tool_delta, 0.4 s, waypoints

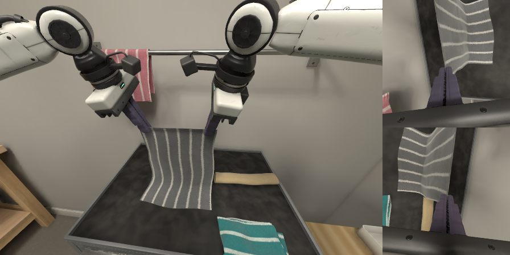R 53 190 337, -13 89 43, 11 -42 90, 2. L -144 191 358, 22 90 38, -11 41 -91, 2. Base. Head 15 28. Camera 1399, 0 47 88, 100 0 0

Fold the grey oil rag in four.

R491526548494500500501 L491473548505500500501 B500500500
